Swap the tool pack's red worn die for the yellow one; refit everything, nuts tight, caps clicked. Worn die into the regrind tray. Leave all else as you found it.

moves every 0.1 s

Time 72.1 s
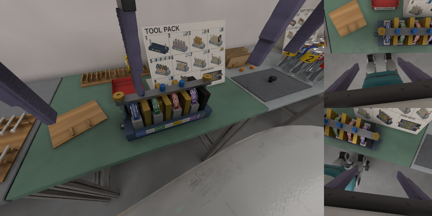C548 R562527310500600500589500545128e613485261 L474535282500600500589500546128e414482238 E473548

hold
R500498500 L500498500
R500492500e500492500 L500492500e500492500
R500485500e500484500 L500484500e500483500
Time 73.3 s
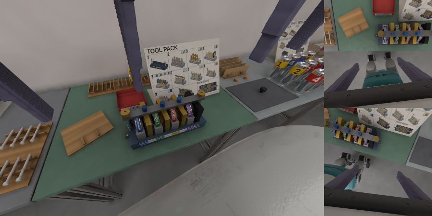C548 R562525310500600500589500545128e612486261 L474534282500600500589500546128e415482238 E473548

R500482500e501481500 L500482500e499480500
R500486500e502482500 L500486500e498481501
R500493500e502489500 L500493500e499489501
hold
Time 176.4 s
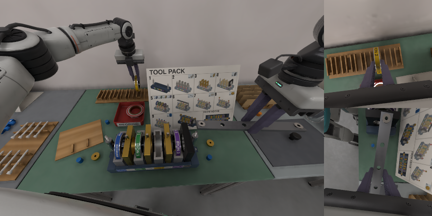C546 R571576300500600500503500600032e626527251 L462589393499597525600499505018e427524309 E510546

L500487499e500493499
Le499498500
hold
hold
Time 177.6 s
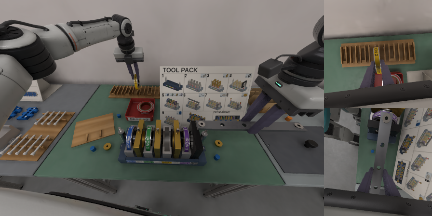C546 R571577300500600500503500600032e626527251 L462586393499597526600500505018e426523309 E510546

hold
hold
hold
hold
hold
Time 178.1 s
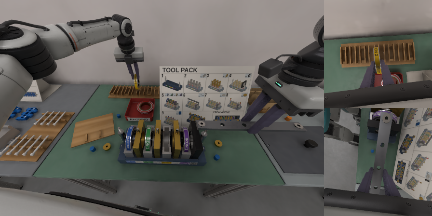C546 R571577300500600500503500600032e626527251 L462587393499597526600500505018e427523309 E510546

L500488498
L500479498
L500472498
L500472494499501500500
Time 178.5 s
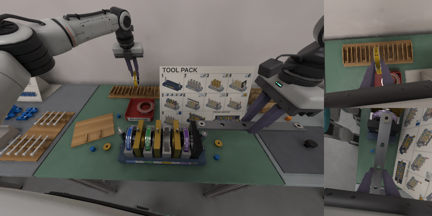C546 R571576300500600500503500600032e626527251 L462582392499597526600500505018e427521308 E510546

L501480479493502500500
L503489463487504500500
L507491452486505500500e491492497
L511490447488505500500e485490495
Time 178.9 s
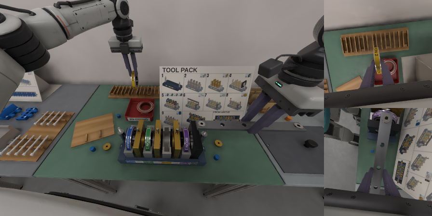C546 R571577300500600500503500600032e626527251 L464575378500600509600500500018e426517307 E510546

L517486448492503500500e483488493
L521482451495501500500e486487492
L524479453e490486493
L525479453e493486493
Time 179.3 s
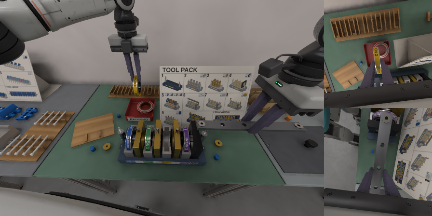C546 R571576300500600500503500600032e626527251 L472569357500600501600500497018e419512304 E510546

L526479454e496485493
L526480455e500486494
L527481455e504486495
L527484454e506486495
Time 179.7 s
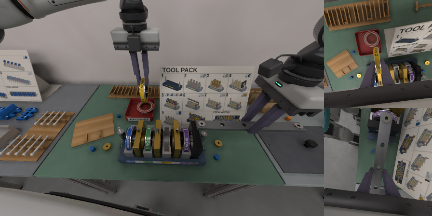C546 R571577300500600500503500600032e626527251 L484561338500600501600500497018e419506301 E510546

L527489453e508487496
L527494452e510489497
L527497452e513489498
L527497454e516489498
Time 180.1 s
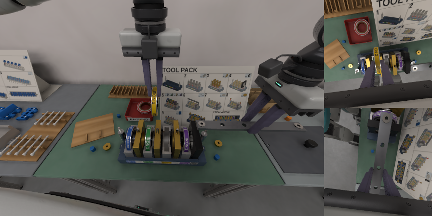C546 R571577300500600500503500600032e626527251 L496559317500600501600500497018e423501300 E510546

L525501457e517491498
L521506463e516493499
L512516477e510501502
L504525491e503508505
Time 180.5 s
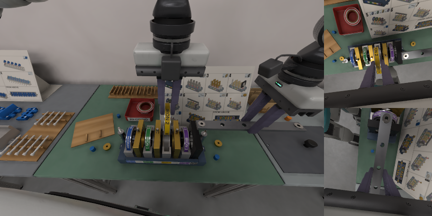C546 R571577300500600500503500600032e626527251 L504561303500600501600500497018e429499300 E510546

L500530499e501512507
L500529501e500512507
L500525499e501509505
L500518498e501507504
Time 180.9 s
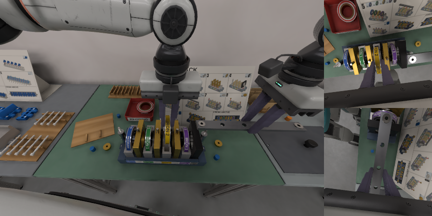C546 R571576300500600500503500600032e626527251 L505577302500600501600500497018e430504303 E510546

L499508499e500504502
Le500501500
hold
hold
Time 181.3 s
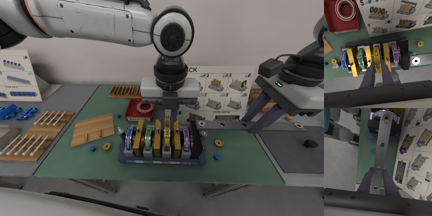C546 R571576300500600500503500600032e626527251 L505579302500600501600500497018e430505304 E510546

L501499500
L501503500
L500506499
L500508499
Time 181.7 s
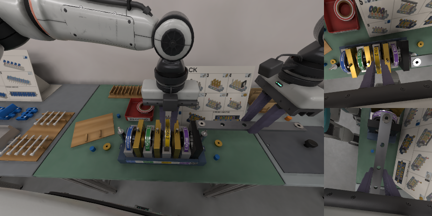C546 R571576300500600500503500600032e626527251 L505582302500600501600500497018e430506304 E510546

L500511500499500500500
L499514500
L500515499e501504502
L500514499
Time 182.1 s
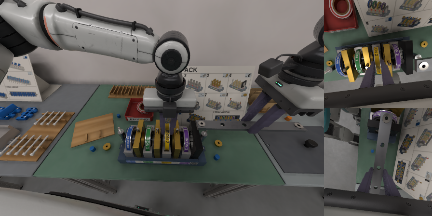C546 R571576300500600500503500600032e626527251 L505589302500600500600500497018e431509305 E510546

L499511499
L499508499
hold
hold
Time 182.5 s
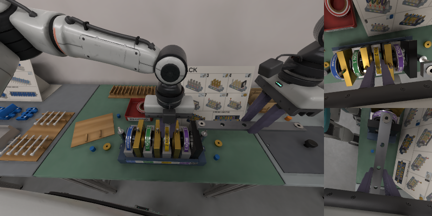C546 R571576300500600500503500600032e626527251 L505593302500600500600500497018e431511306 E510546

L500498500
hold
L500500500501500500510
L500500500501500500506
L500500500
hold
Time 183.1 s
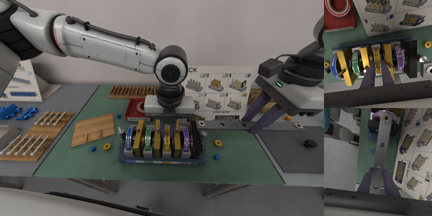C546 R571576300500600500503500600032e626527252 L505593302500600500600500497018e432511307 E510546

hold
hold
L499499499
L499491499
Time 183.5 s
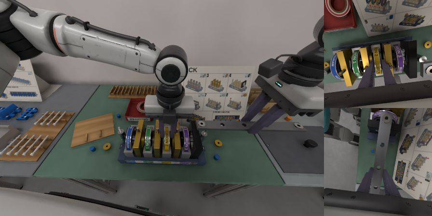C546 R571576300500600500503500600032e626527251 L505593302500600500600500497024e432511306 E510546

L500482500
L500474500
L497469500500500500503
L485472500500497500500
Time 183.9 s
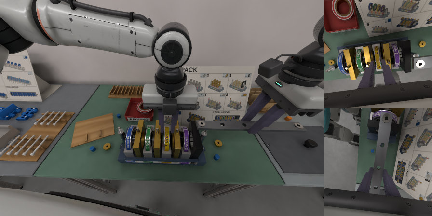C546 R571576300500600500503500600032e626527251 L505583302500600501600500497024e430507304 E510546

R499497500 L471479499499493500506e470489489
R495497500 L457488499499489500500
R490497500 L448496500500486500504
R481497500 L444500500500486501500
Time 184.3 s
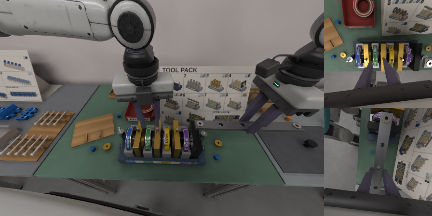C546 R569577300500600500503500600032e625527253 L488577302501600500599499513034e412505299 E510546

R473497500 L444500500500486501504
R465498500 L444500499499486501500e449511471
R460498501 L444501499499486501504
R458498501 L444500500500486501500
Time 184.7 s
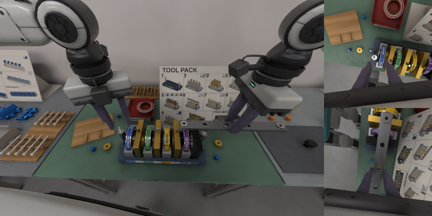C546 R555577301500600500503500600032e618525263 L463577302501600500594499534042e389511286 E510546

R458498501 L445501500500485501503
R458498501e472491524 L448509500500484501500
R458497501e472491522 L453519500500484501500
R458497501e469494522 L469535500500484501500
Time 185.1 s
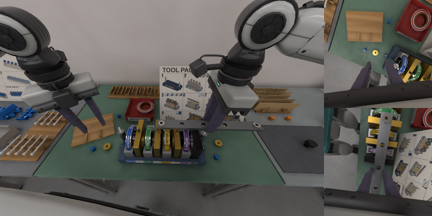C546 R539577301500600500504500600032e605522274 L443580302501600500585499553045e373523270 E510546

R458498501e468494520 L486548500499484501500
R459499501e466494518 L495553500499485501500
R459498501e465494516 L499551500500486501500
R458497501e465495514 L500540499501490500500
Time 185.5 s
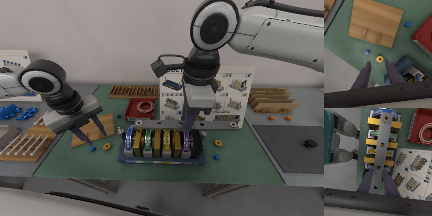C546 R518577302500600500503500600032e589519283 L437603302500600499568501573045e370530268 E510546

R460498501e465496512 L500526500501494500500
R466499500e470498509 L500512500501496500500
R473500500e476499506 L500503500
R484503500e486500503
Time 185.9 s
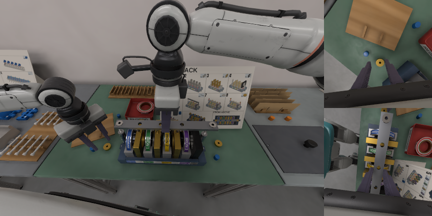C546 R502578302500600500503500600032e575519287 L437611302500600500563500577045e371532268 E510546

R493504500e495501501
R499502500e500500500
hold
hold
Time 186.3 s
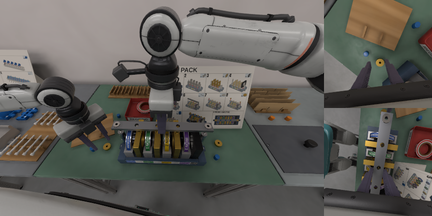C546 R501580302500600500503500600032e574519287 L437610302500600500564500577045e371532268 E510546

hold
R500500500
R499502501500501500500
R499504500
R500506500
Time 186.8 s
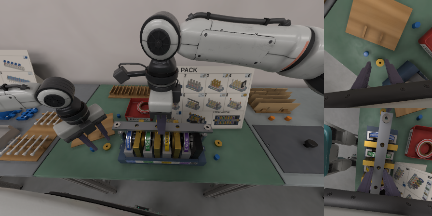C546 R500582302500600500504500600032e574520288 L437610302500600500564500577045e371532268 E510546

R500507500
R500508500
R500507500 L500500500
R500506500
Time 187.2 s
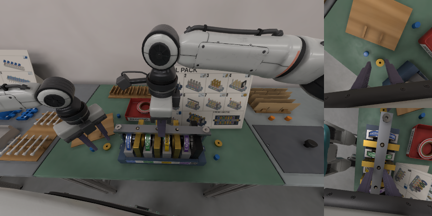C546 R500586302500600500504500600032e574522288 L437610302500600500564500577045e371532268 E510546

R500506500
R500506500
hold
hold
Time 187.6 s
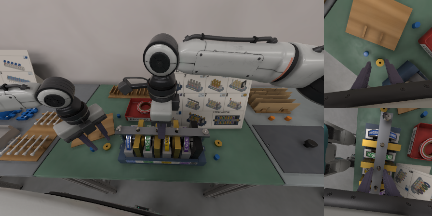C546 R500589302500600500504500600032e574524289 L437610302500600500564500577045e371532268 E510546

R500496500
R500494500
R500492500
R499492500
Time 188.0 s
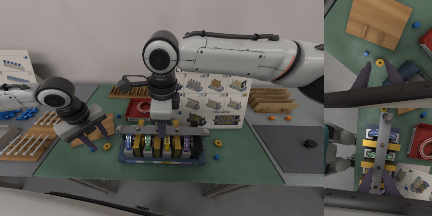C546 R501587302500600500504500600032e574523288 L437610302500600500564500577045e371532268 E510546

R499496500
R500501500
R500503500
R500503500
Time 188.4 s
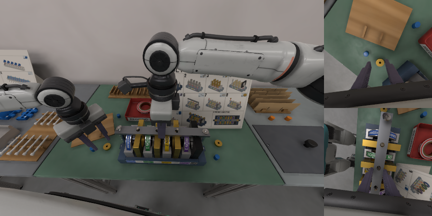C546 R500588302500600500504500600032e574524288 L437610302500600500564500577045e371532268 E510546

R500501500
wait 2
R500497499
R500495499
R500492500
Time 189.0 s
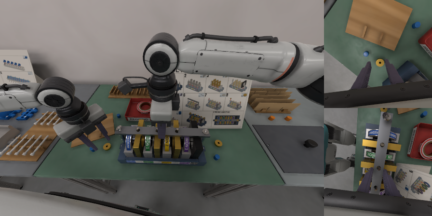C546 R501588302500600500504500600032e574524288 L437610302500600500564500577045e371532268 E510546

R500491500
R499492500
R500493500
hold
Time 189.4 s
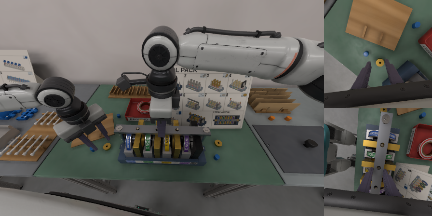C546 R500586302500600500504500600032e574523288 L437610302500600500564500577045e371532268 E510546

hold
R500500500
R500502500
R500503500
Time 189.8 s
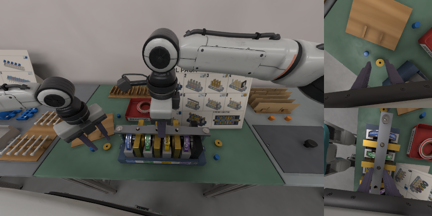C546 R500587302500600500504500600032e574523288 L437610302500600500564500577045e371532268 E510546

R500503500
R500502500
R500501500
hold
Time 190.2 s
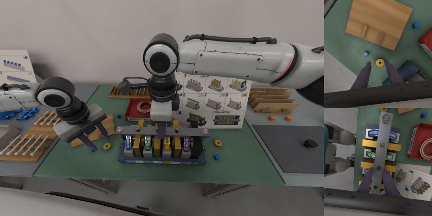C546 R500589302500600500504500600032e574524289 L437610302500600500564500577045e371532268 E510546

hold
hold
R500501500500500500514
hold
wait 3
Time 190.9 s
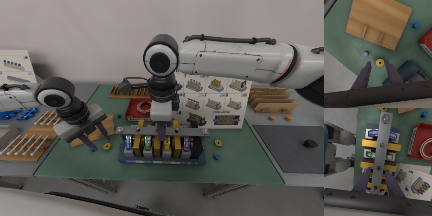C546 R500589303500600500504500600046e574525289 L437610302500600500564500577045e371532268 E510546

hold
R500496499
R500488500e499489498
R501480500e500486497
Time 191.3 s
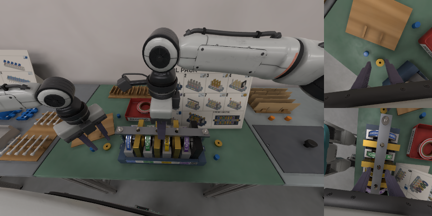C546 R501585303500600500504500600046e574523288 L437610302500600500564500577045e371532268 E510546

R502475500
R512477500500497500500
R528484502500492500500
R541492502500489500500
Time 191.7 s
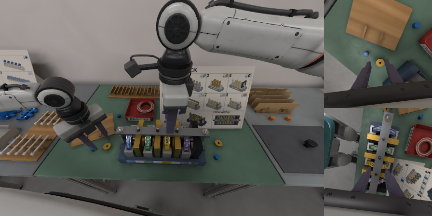C546 R509577303499600500496500600046e580519286 L437610302500600500564500577045e371532268 E510546

R548497503500487500500
R551500503500486499500e543507483
R552500503499486499500e541505480
R552500502499486499500
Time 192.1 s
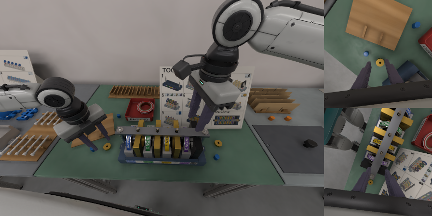C546 R532577304499600500475500597046e599522279 L437611302500600500564500577045e371532268 E510546

R552500502500486499500
R551500503500486499500 L503500500
R551501503500486499500 L507500500
R548508503500485499500 L508500500
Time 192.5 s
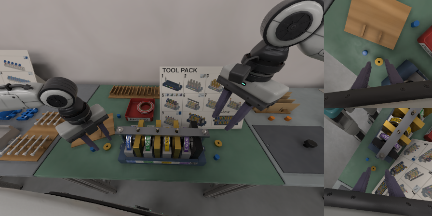C546 R554577305500600501454499589046e614527267 L439611302500600500564500577045e371532270 E510546

R541520502500484499500e523513476
R528533502500484499500e516514482
R513543501500484500500 L500500500
R504549500500485500500
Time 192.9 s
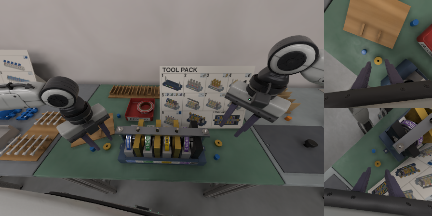C546 R565593306500600500434500575046e622534259 L439610302500600500564500577045e372531271 E510546

R501550500500486499500
R500543501500489500500
R499530500500492500500
R500517500501496500500
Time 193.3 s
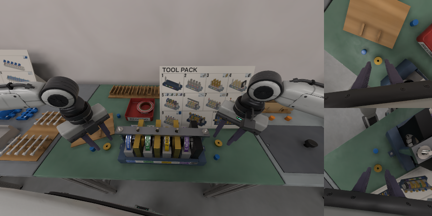C546 R564609306500600499423500564046e622542258 L439610302500600500564500577045e372531271 E510546

R500506500501498500500
R500501500
hold
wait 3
L500500501
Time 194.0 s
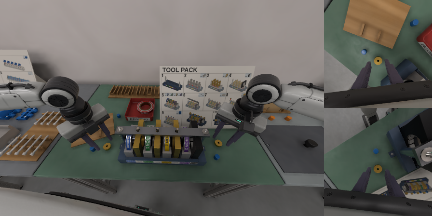C546 R565610306500600500423500563046e623543258 L439610302500600500564500577045e372531271 E510546

hold
hold
hold
R500505500 L501506500
R500511501 L501512500500501500500
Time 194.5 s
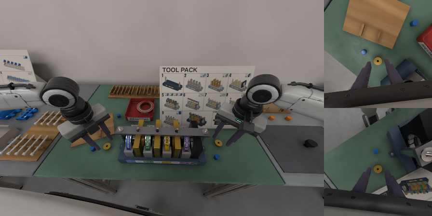C546 R565611306500600500423500563046e623543258 L440611302500600500564500577045e372531271 E510546

R500517501500499500500 L500516500
R501519500 L500519499
R500517500500499500500 L500517499e501500503
R500512500 L500512500
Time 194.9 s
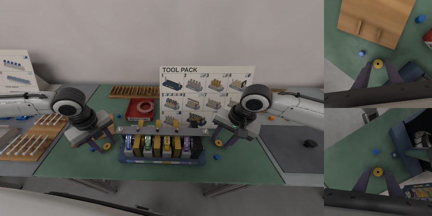C546 R565619306500600500422500562046e622546258 L440619302500600500564500577045e373533273 E510546

R500506500 L500506501
L500502499
hold
R500500500500500500460 L500500500500500500460
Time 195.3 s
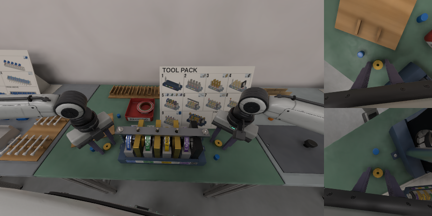C546 R565620306500600500422500562046e622547258 L440621302500600500564500577045e373533273 E510546

R500500500500500500460 L500500500500500500460
R500500500500500500460 L500500500500500500460
L500500500500500500461
R500500500500500500460
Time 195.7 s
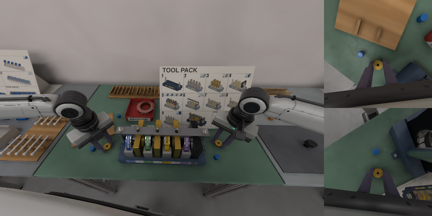C546 R565620306500600500422500562029e622547258 L440621302500600500564500577029e373533273 E510546

hold
hold
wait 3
R500492500 L500491500
R500483500 L500479500
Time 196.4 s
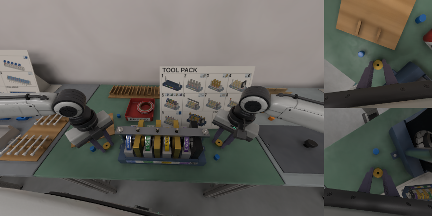C546 R565618306500600500422500562029e622547258 L440618302500600500564500577029e373533273 E510546

R500470500e501483501 L500465500500499500500
R500459500500499500500e501479501 L500454500500498500500
R500453500499498500500 L500448500500497500500
R500452499499497500500 L500447500499496500500
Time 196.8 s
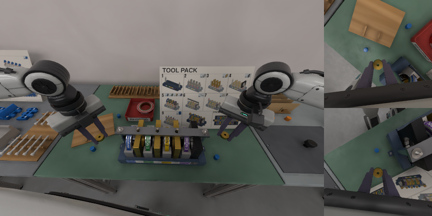C546 R565600306500600500420500561029e623539258 L440597302501600501561499579029e372529269 E510546

R500452500500496500500 L502448500499495501500
R498452500500496500500 L506449501499494501500
R491455498499496500500 L520458501500494500500e517472516
R481461497499496500500 L535470502500494500500
